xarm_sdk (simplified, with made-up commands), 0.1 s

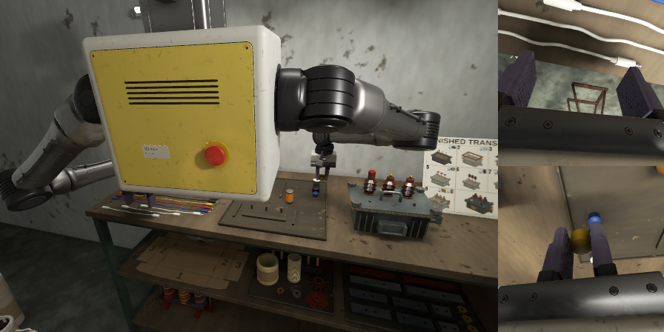R 520 -277 129, 1 0 -100, 1 100 0, 23. L 311 441 61, 0 0 -100, 0 -100 0, 94. Base. Camera -451 -207 573, 90 22 -38, 22 -97 -4
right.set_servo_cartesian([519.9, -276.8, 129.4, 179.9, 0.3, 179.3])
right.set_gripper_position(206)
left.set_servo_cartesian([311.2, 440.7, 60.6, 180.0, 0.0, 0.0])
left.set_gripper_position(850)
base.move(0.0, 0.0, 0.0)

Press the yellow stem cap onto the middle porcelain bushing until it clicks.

right.set_servo_cartesian([509.5, -306.1, 167.4, 179.6, -0.1, 186.3])
right.set_gripper_position(0)
left.set_servo_cartesian([310.9, 440.5, 60.6, 180.0, 0.0, 0.0])
